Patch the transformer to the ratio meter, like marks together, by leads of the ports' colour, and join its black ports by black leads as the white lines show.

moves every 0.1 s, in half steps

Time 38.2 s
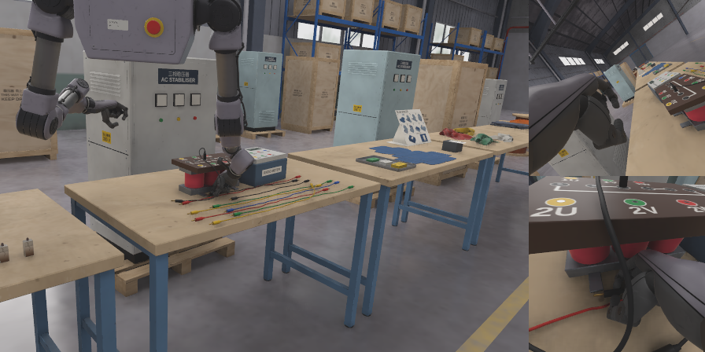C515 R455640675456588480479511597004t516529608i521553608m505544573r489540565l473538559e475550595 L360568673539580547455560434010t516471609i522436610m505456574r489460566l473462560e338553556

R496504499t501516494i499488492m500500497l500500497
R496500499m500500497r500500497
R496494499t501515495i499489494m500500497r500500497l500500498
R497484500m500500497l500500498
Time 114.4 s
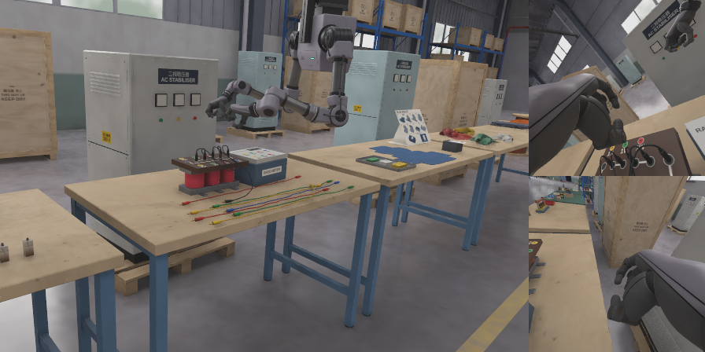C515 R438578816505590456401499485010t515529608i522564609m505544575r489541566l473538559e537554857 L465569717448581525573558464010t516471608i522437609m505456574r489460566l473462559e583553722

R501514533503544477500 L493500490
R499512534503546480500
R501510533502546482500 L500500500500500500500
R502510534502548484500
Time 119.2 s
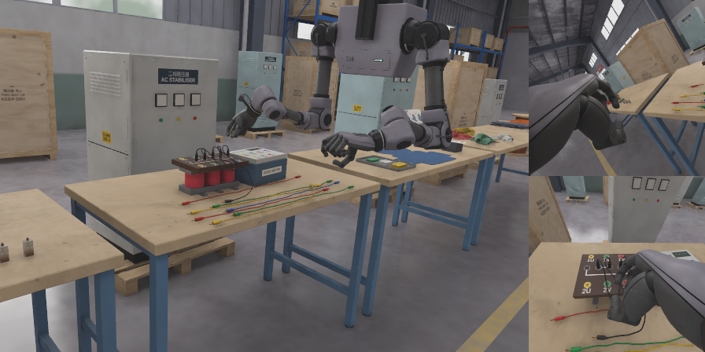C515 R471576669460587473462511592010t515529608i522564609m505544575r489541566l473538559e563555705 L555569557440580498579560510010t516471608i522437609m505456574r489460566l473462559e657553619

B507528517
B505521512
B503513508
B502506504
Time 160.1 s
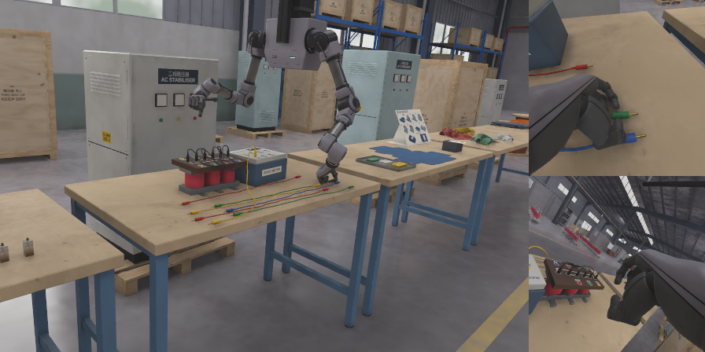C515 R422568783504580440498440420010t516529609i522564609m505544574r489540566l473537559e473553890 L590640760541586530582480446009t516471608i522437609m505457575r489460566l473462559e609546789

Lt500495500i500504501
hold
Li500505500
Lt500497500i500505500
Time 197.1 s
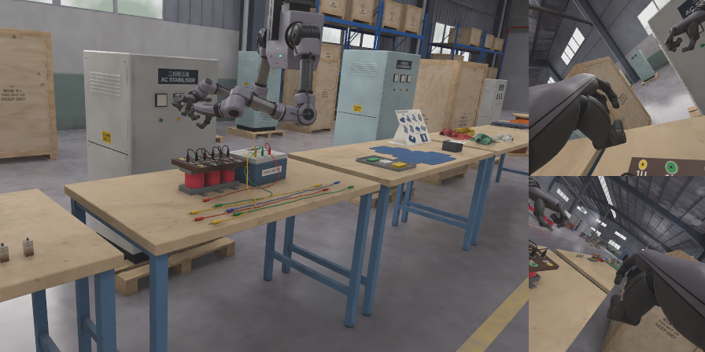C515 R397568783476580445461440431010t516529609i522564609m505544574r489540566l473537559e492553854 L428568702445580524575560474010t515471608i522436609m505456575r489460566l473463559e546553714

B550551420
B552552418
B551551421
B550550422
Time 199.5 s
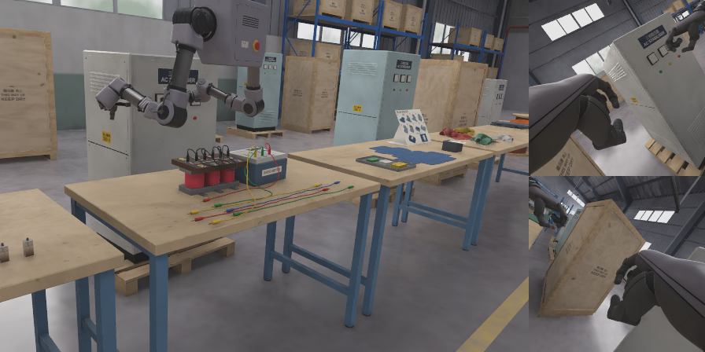C515 R373568805442580483422440485010t516529609i522564609m505544574r489540566l473537559e489553778 L331568729483580558529560426010t515471608i522436609m505456575r489460566l473463559e416553646

B479534457
B476539451
B474544445
B472548439
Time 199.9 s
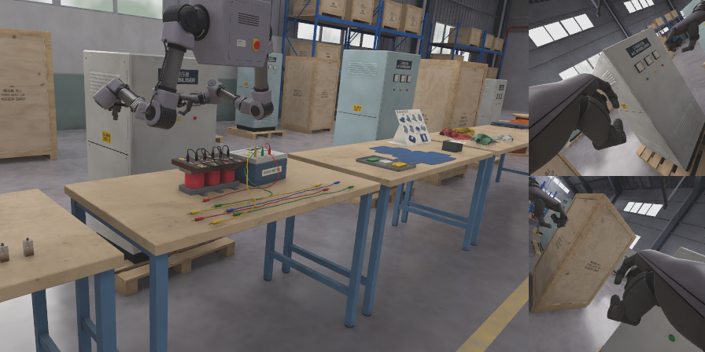C515 R391568797440580493420440498010t516529609i522564609m505544574r489540566l473537559e499553755 L338568729493580560516560422010t515471608i522436609m505456575r489460566l473463559e409553635

B469552434
B468554432
B467557429
B466559426
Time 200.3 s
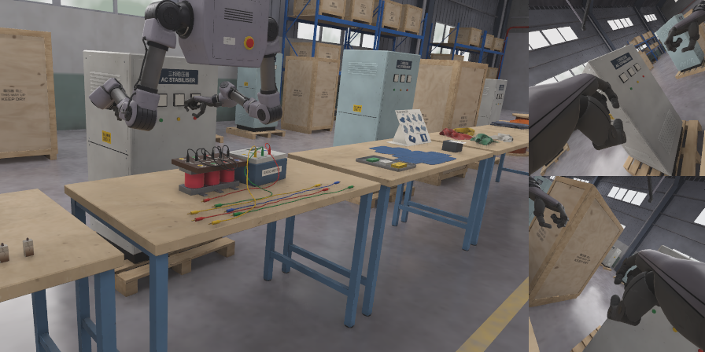C515 R412568782440580505422440515010t516529609i522564609m505544574r489540566l473537559e508553719 L345568727506580560499560420010t515471608i522436609m505456575r489460566l473463559e395553620

B465561423
B464562422
B463564420
B463564420
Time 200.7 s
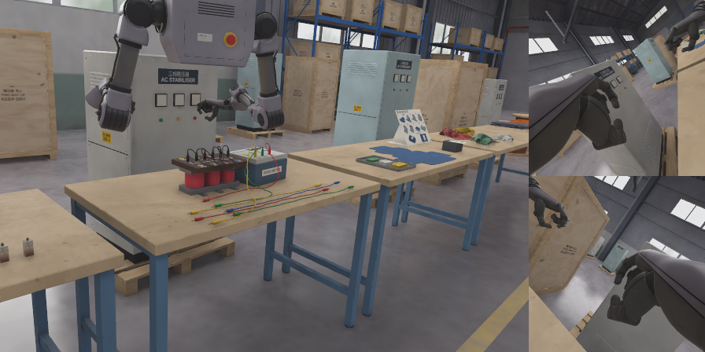C515 R430569760443580519427440533010t516529609i522564609m505544574r489540566l473537559e510553677 L353569723520580557480560423010t515471608i522436609m505456575r489460566l473463559e376553608

B465562423
B465561424
B465560424
B467558427
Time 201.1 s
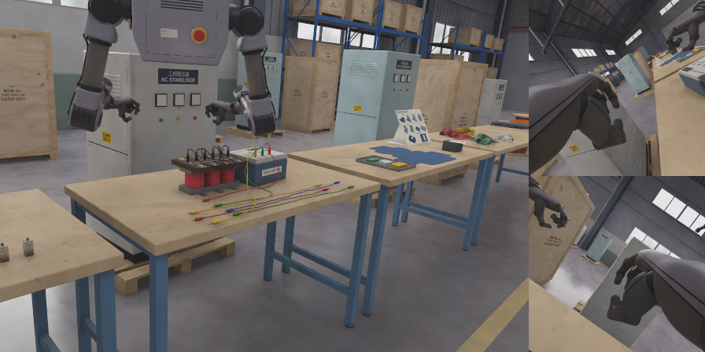C515 R442569739448580530436440547010t516529609i522564609m505544574r489540566l473537559e501553637 L358568718531580552465560428010t515471608i522436609m505456575r489460566l473463559e355553600

B468555431
B470550437
B472546442
B475542446
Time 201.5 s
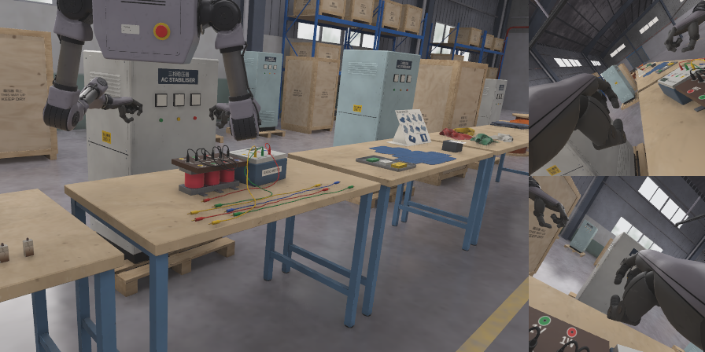C515 R449569717455580540446440559010t516529609i522564609m505544574r489540566l473537559e487553605 L363568713541580545452560436010t515471608i522436609m505456575r489460566l473463559e337553597

B477538451
B479534457
B482528465
B485523470
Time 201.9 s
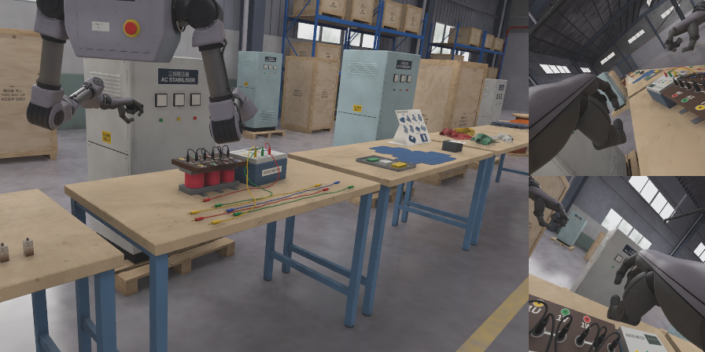C515 R451569701461580546455440566010t516529609i522564609m505544574r489540566l473537559e473553585 L365568709546580539444560443010t515471608i522436609m505456575r489460566l473463559e324553598

B490516478
B493511485
B496506493
hold
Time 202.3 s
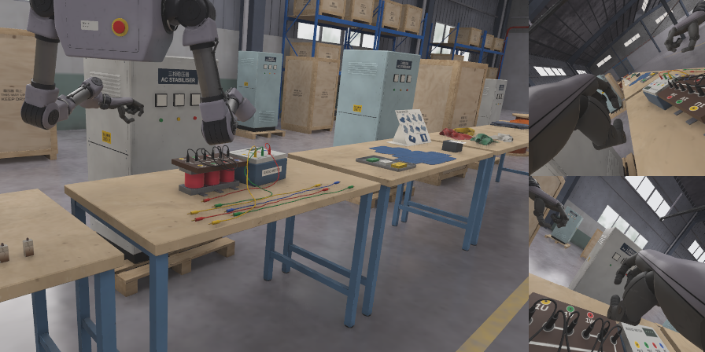C515 R451569696463580548458440568010t516529609i522564609m505544574r489540566l473537559e468553578 L366568707548580537441560446010t515471608i522436609m505456575r489460566l473463559e319553598

hold
hold
hold
R500502497
R505506479494500500500
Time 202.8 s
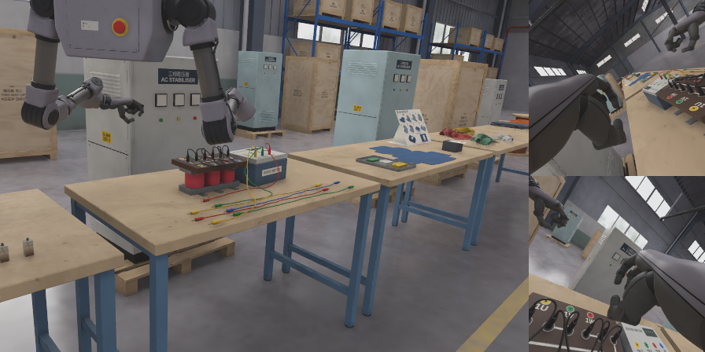C515 R451569696463580548458440568010t516529609i522564609m505544574r489540566l473537559e468553578 L366568707548580537441560446010t515471608i522436609m505456575r489460566l473463559e319553598

R511514456489502500500
R515522435484502498500
R518528421482502498500
R521532410477502500500
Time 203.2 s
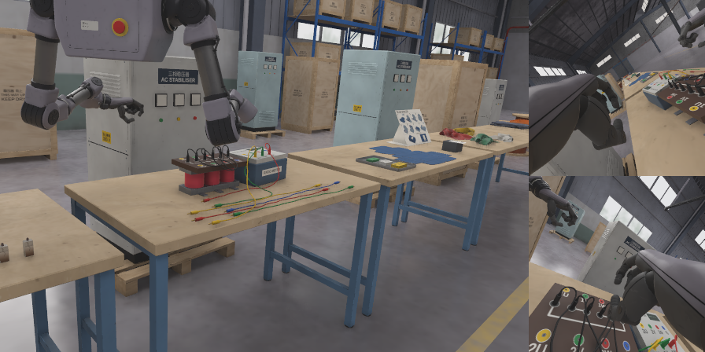C515 R454573682464585539458448574010t516529609i522564609m505544574r489540566l473537559e473551567 L366568707548580537441560446010t515471608i522436609m505456575r489460566l473463559e319553598

R521536404477502500500
R521538401476500498500
R523538403475500500500
R523540403475498500500
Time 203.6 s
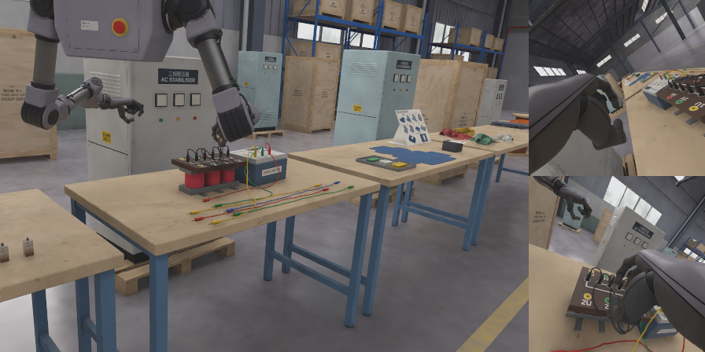C515 R459581661465591524459463583010t516529609i522564609m505544574r489540566l473537559e484542549 L366568707548580537441560446010t515471608i522436609m505456575r489460566l473463559e319553598

R521542404475498500500
R523546403475498500500
R523546403475500500500
R523548406476500498500
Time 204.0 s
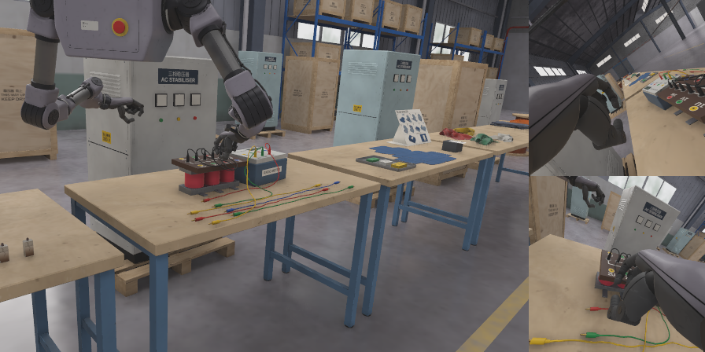C515 R464591639465594506458479588010t516529609i522564609m505544574r489540566l473537559e495529537 L366568707548580537441560446010t515471608i522436609m505456575r489460566l473463559e319553598

R520550408476498498500
R521556407476498498500
R521558410477498500500
R521564413476498498500
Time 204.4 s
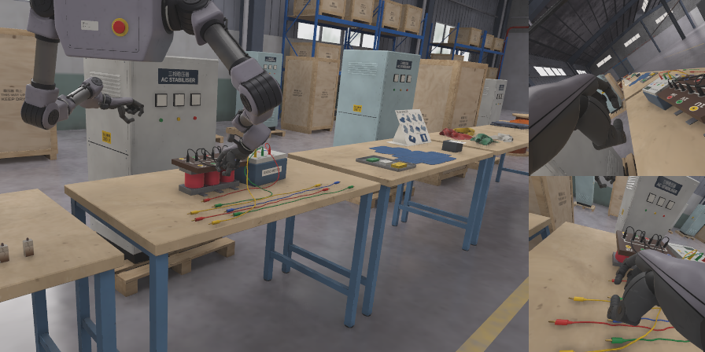C515 R468603618466594490457494590010t516529609i522564609m505544574r489540566l473537559e500520531 L366568707548580537441560446010t515471608i522436609m505456575r489460566l473463559e319553598

R520570417476500498500
R515576424480500500500
R515580432482498501500
R514580448484498504500
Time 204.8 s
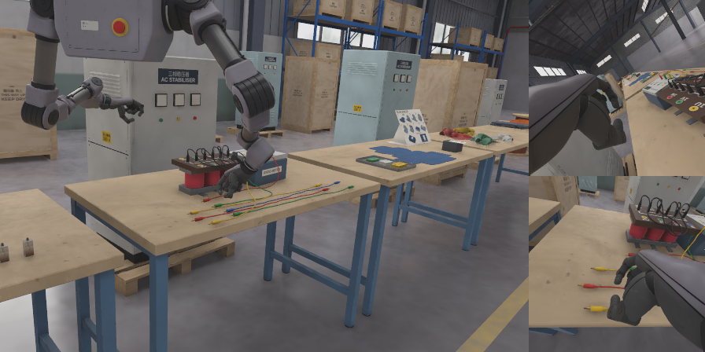C515 R472619600466591475457509590010t516529609i522564609m505544574r489540566l473537559e494524529 L366568707548580537441560446010t515471608i522436609m505456575r489460566l473463559e319553598

R509574466490498504500
R505560482494496506500
R502544493496496507500
R501524499
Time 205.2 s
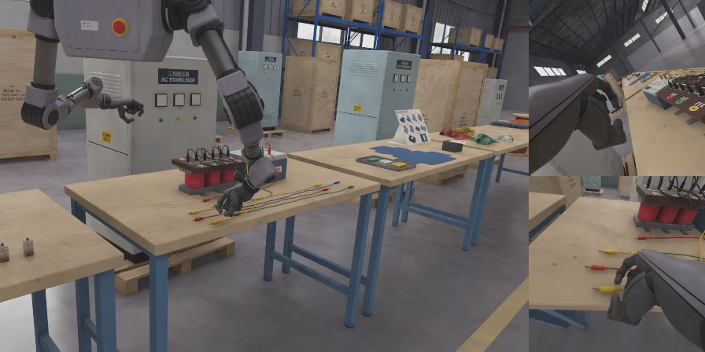C515 R473632595462587469454511588010t516529609i522564609m505544574r489540566l473537559e488532534 L366568707548580537441560446010t515471608i522436609m505456575r489460566l473463559e319553598

R500508500
hold
hold
hold
hold
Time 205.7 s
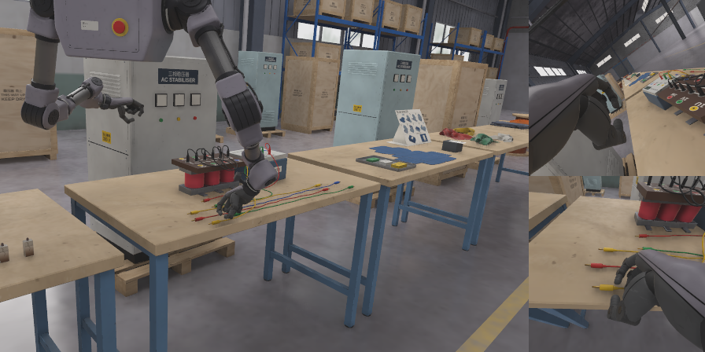C515 R473633595462587469454511588010t516529609i522564609m505544574r489540566l473537559e487533535 L366568707548580537441560446010t515471608i522436609m505456575r489460566l473463559e319553598

R480512505500496500500
R464526509500490500500
R467534509500492500500
R487532504
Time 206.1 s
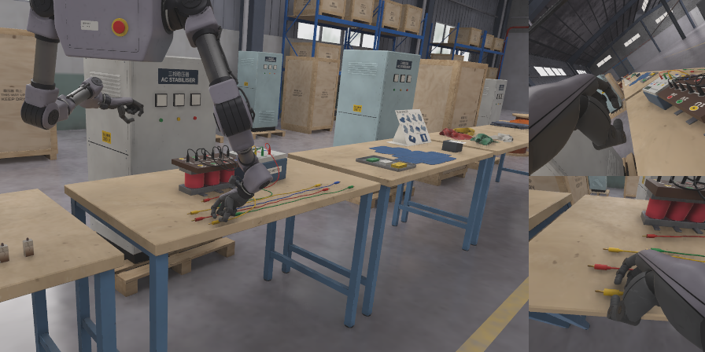C515 R468637597463587468450511586010t516529609i522564609m505544574r489540566l473537559e481538538 L366568707548580537441560446010t515471608i522436609m505456575r489460566l473463559e319553598

R499518501
hold
hold
R501502499
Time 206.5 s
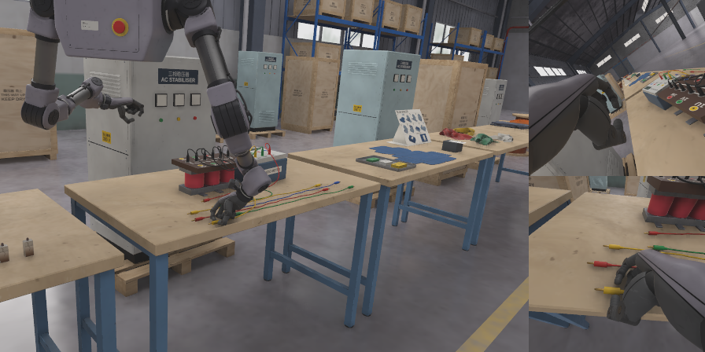C515 R467640597464587467450511586010t516529608i522563609m505544574r489540566l473537559e480540539 L366568707548580537441560446010t515471608i522436609m505456575r489460566l473463559e319553598

R503502497i500501501
hold
Rt499500500
hold
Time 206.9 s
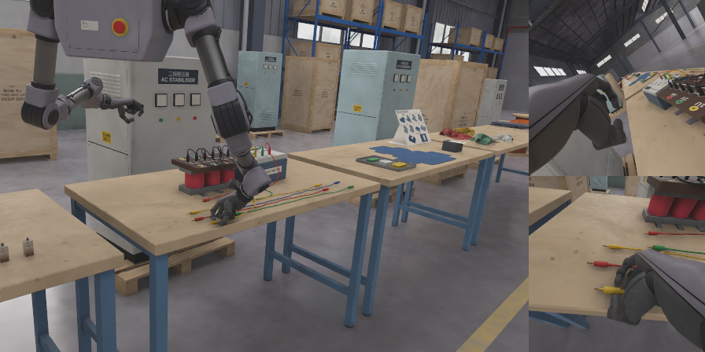C515 R468640597464587468450511586010t516529608i522564609m505544574r489540566l473537559e480539539 L366568707548580537441560446010t515471608i522436609m505456575r489460566l473463559e319553598

hold
Rt500503500i500497500
Rt500505500i500495500
hold
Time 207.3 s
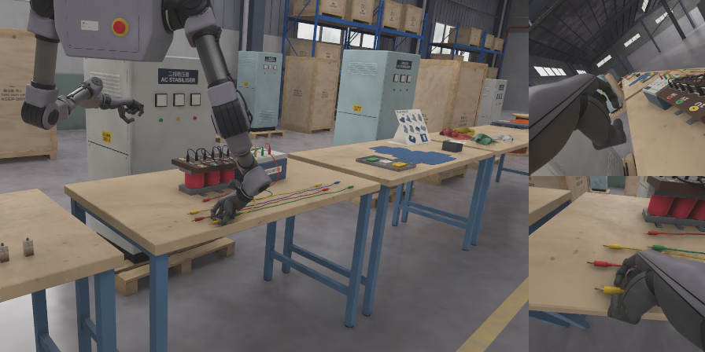C515 R468640597464587467450511586007t516531608i522562609m505544574r489540566l473537559e480539539 L366568707548580537441560446010t515471608i522436609m505456575r489460566l473463559e319553598

Ri500496500
R500502500i500496500
Rt499502500i499496500
Rt499498500i500499500
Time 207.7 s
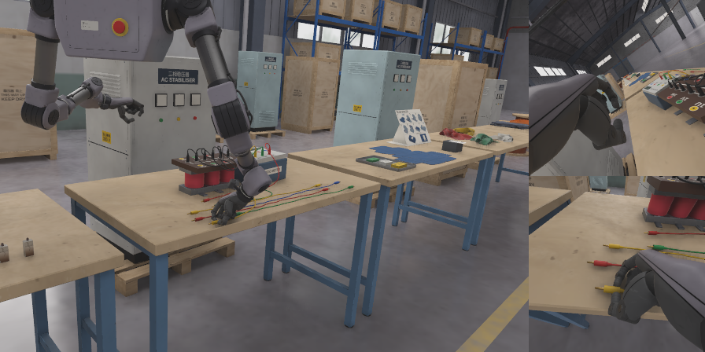C515 R468640597464587467450511586002t516534608i522557609m505544574r489540566l473537559e480539539 L366568707548580537441560446010t515471608i522436609m505456575r489460566l473463559e319553598

Rt500505498i500495497m500500498r500500498l500500499
Rt501510495i499490494m500500497r500500497l500500497
Rt501514494i499487493m500500497r500500497
R501492501m500500497r500500497
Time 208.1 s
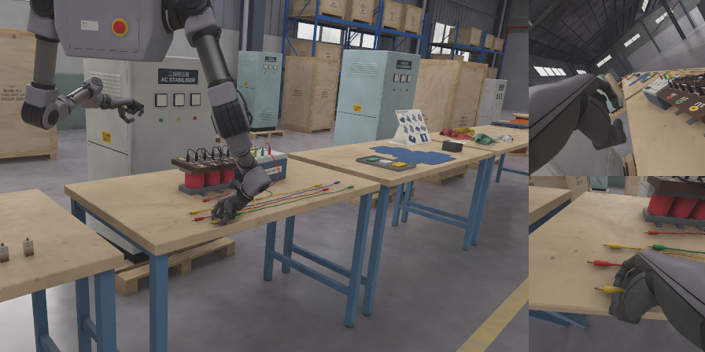C515 R468640596464587467450511586000t515535607i522555608m505544571r489540563l473537557e480539539 L366568707548580537441560446010t515471608i522436609m505456575r489460566l473463559e319553598

R503478503m500500497r500500497l500500498
R504462504t502512495i499490494m500500497r500500497l500500498
R507450507t503507497i500494497m500500497r500500497l500500498
R511438514t503505498i500495498m500500497r500501497l500500498
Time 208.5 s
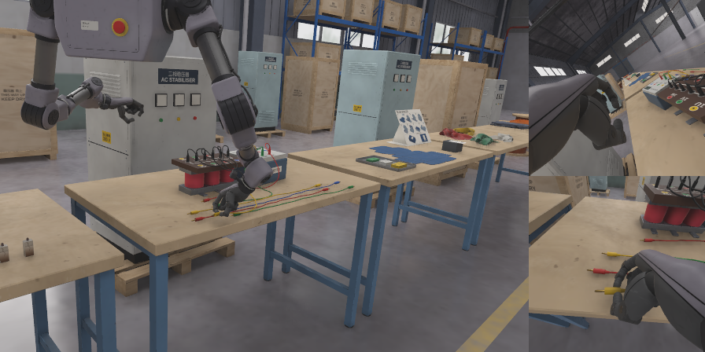C515 R469631598464587467450512586000t514535608i522555609m505544567r489540560l473537555e484535535 L366568707548580537441560446010t515471608i522436609m505456575r489460566l473463559e319553598

R514426520m500500497l500501498
R512418524m500500497r500501498l500501498
R507414533t502508497i500494496m500500497r500501498l500501498
R495414544t502509496i500492495m500501498
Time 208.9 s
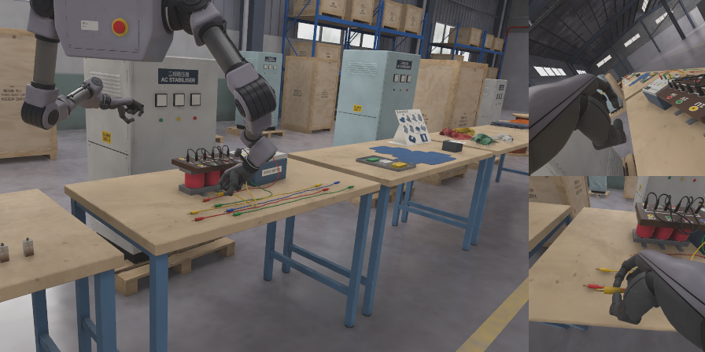C515 R471613604464587467450512586000t515535608i522555609m505544564r488542557l473538552e496525533 L366568707548580537441560446010t515471608i522436609m505456575r489460566l473463559e319553598

R481420555t502510495i499491494r500501499l500501499
R464438560t502512495i499490494r500501499
R445452564t503513494i499489493l500501499
R433472563501502501500t503511495i499490494l500501499
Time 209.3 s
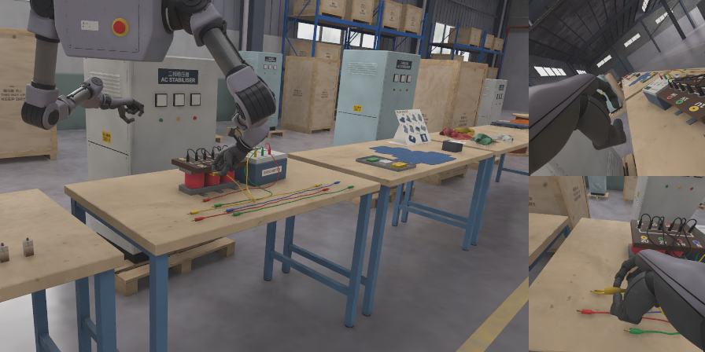C515 R462600617464587467450511586000t514535608i522555609m505545563r488543556l472540551e496528536 L366568707548580537441560446010t515471608i522436609m505456575r489460566l473463559e319553598

R425490561t502507497i499494496m500500499
R421506557500502500500t502505498i499495498
R420522550
R420540538t502506498i499494497
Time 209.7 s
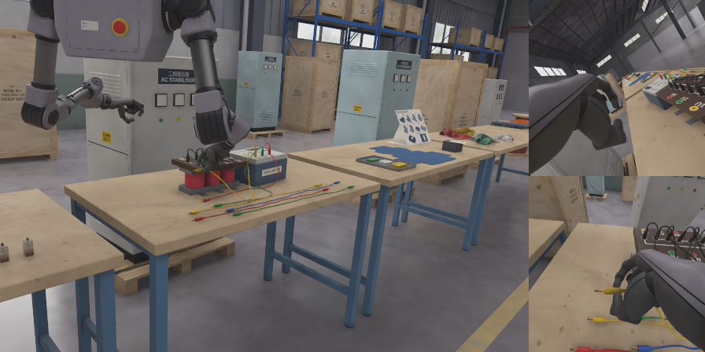C515 R445603629463587468451511587000t514535608i522555609m505545562r488543556l472540550e468546544 L366568707548580537441560446010t515471608i522436609m505456575r489460566l473463559e319553598

R428558523500502500500i500495497
R441572505t502507497i499493496
R452582491t502509496i499492495
R465586481t502510495i499491494
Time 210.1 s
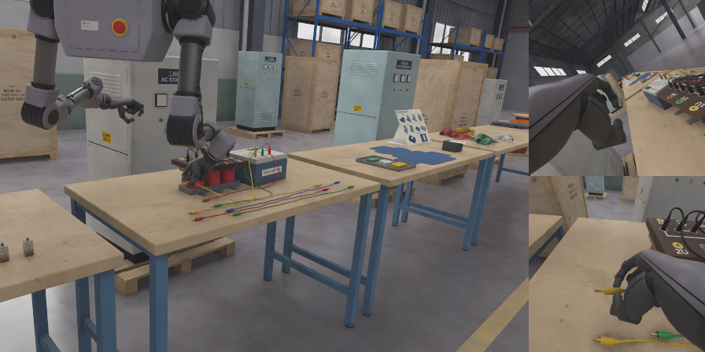C515 R434617630462587468452511587000t514535608i522555609m505545562r488543556l472540550e446551550 L366568707548580537441560446010t515471608i522436609m505456575r489460566l473463559e319553598

R476586476t503511494i499490493
R486574477t503513494i499489493
R493566479t504513494i499488493
R496554484
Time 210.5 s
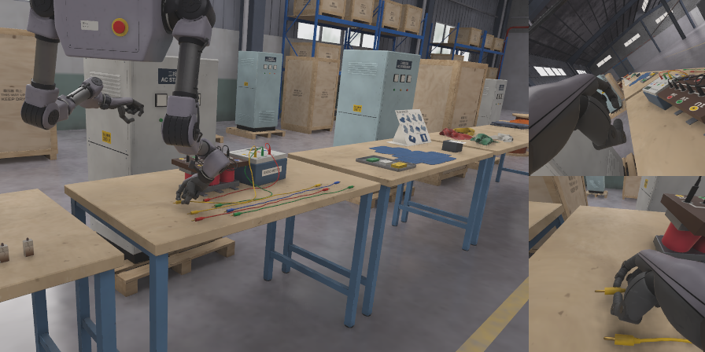C515 R430635625463587468452511587000t513535608i522555609m505545562r488543556l472540550e443551552 L366568707548580537441560446010t515471608i522436609m505456575r489460566l473463559e319553598

R499542487
R500524494
R500510497t503509496i499492495
Rt503505498i500495497
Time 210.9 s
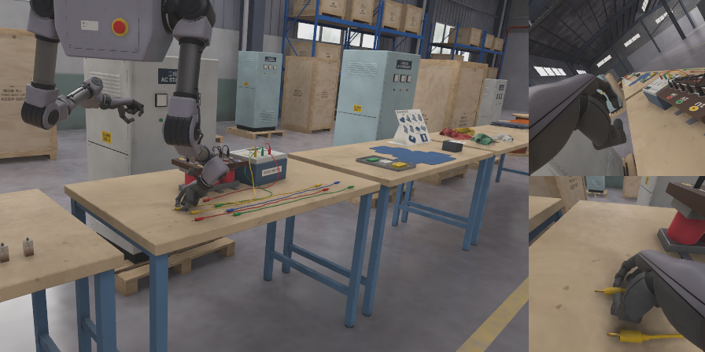C515 R430640623463587468452511587000t513535608i522555609m505545562r488543556l472540550e444552554 L366568707548580537441560446010t515471608i522436609m505456575r489460566l473463559e319553598

hold
hold
Rt501503499i500497499
Rt499500500i500499500
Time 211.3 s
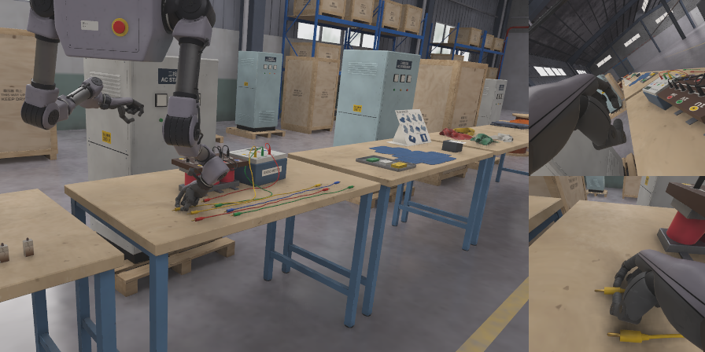C515 R430640623463587468452511587001t514535608i522556609m505545562r488543556l472540550e444552554 L366568707548580537441560446010t515471608i522436609m505456575r489460566l473463559e319553598

Ri500501500
Rt500499500
Ri500501499
Rt500498500
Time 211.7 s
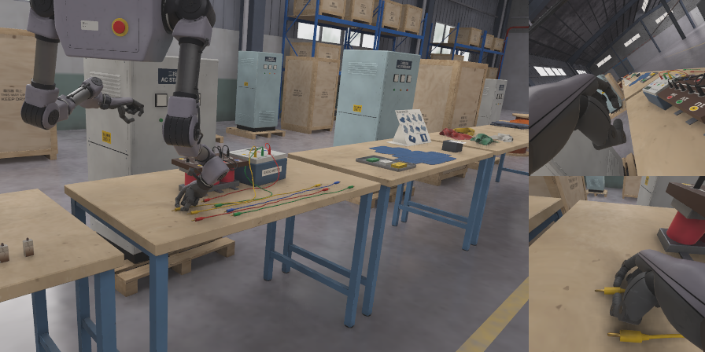C515 R430640623463587468452511587003t514534608i522557609m505545562r488543556l472540550e443552554 L366568707548580537441560446010t515471608i522436609m505456575r489460566l473463559e319553598

Rt500494500i501505500m500500501
Rt501493500i501508500m500499505r500498505l500499504
Ri501506500m500499506r500497506l501498506
Rt501500500i500502500m500500506r500497507l501498507
